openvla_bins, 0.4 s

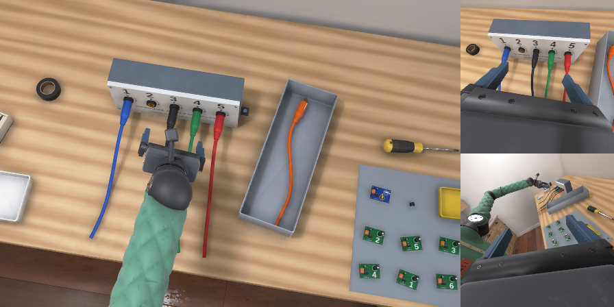R 788 209 946, -98 -14 14, 20 -77 60, 110. L -128 -28 1150, -6 -49 87, 95 23 20, 110. Camera 1280, 2 -34 -94

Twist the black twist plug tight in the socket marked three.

done
